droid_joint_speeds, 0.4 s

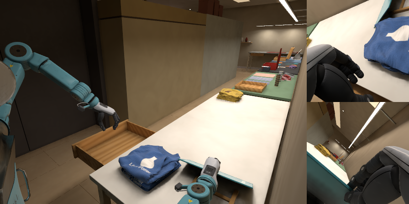R joints 72 27 -63 52 -35 2 97, 800 -187 905, 68 28 -68, 63 27 73, 0, tips 16 31 124, 22 45 124, 4 46 124. L joints -13 147 15 121 90 -20 57, 516 237 995, 1 -1 -100, -97 26 -1, 34, tips 15 -22 124, 21 -72 125, 4 -72 125. Torso joints 229. Base. Camera 290 -551 1413, 50 80 -34, 85 -53 -1

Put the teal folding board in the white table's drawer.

[1.03, 0.23, -1.61, 0.41, 0.84, -0.37, 0.53, 1.00, 0.000, 0.010, -0.005, 0.000, -0.008, -0.004, 0.001, -0.003, -0.001, 0.00, 0.00, 0.00, 0.00, 0.00, 0.00, 0.00, 0.64, 0.000, 0.000, 0.000, 0.000, 0.000, 0.000, 0.000, 0.000, 0.000, 0.000, 0.000, 0.000, 0.000]
